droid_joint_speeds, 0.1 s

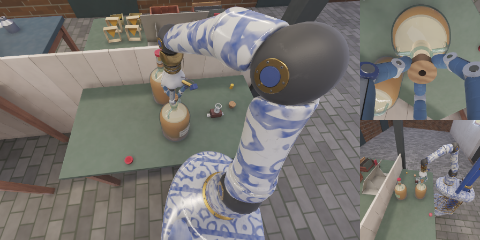R joints -7 15 31 105 -8 63 -79, 403 226 1019, -1 -1 -100, -50 86 0, 31, tips 0 -20 145, 22 13 146, -22 13 146. Torso joints 511. Base. Camera 6 158 1519, 50 5 -87, 11 -99 0

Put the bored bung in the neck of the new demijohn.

[-0.03, 0.08, -0.02, 0.08, -0.05, -0.15, 0.05, 0.88, 0.000, 0.000, 0.000, 0.000, 0.000, 0.000, 0.000, 0.000, 0.000, 0.000, 0.000, 0.000, 0.00]
